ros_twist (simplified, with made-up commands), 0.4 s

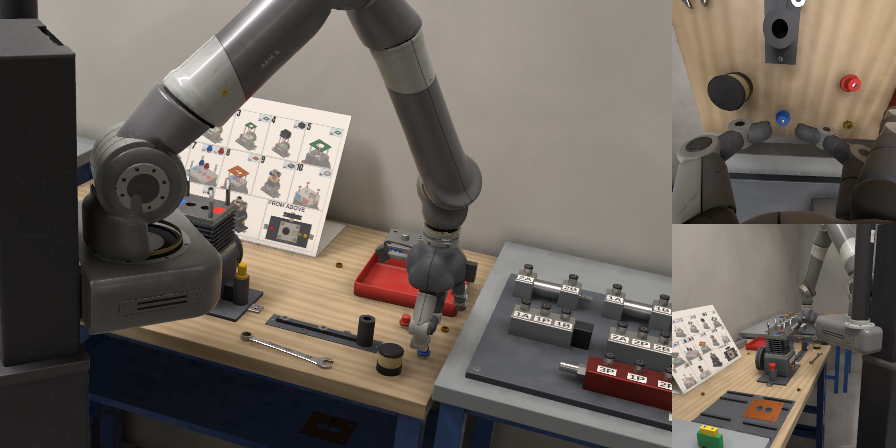R 538 -69 818, 0 0 -100, 75 67 0, 28, tips 0 -27 158, 30 125 157, 0 24 160, -30 125 157. Base. Camera -321 -1184 1596, 47 79 -39, 88 -48 9

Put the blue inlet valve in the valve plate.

twist: {linear: {x: 0.000, y: 0.000, z: -0.054}, angular: {x: 0.00, y: 0.00, z: 0.00}}
gripper: {position: 0.027}
thumb: {thumb_x: 0.000, thumb_y: 0.000, thumb_z: 0.000}
index: {index_x: 0.000, index_y: 0.000, index_z: 0.000}
middle: {middle_x: 0.000, middle_y: 0.000, middle_z: 0.000}
ring: {ring_x: 0.000, ring_y: 0.000, ring_z: 0.000}
cmd_vel: {linear: {x: 0.000, y: 0.000}, angular: {z: 0.000}}
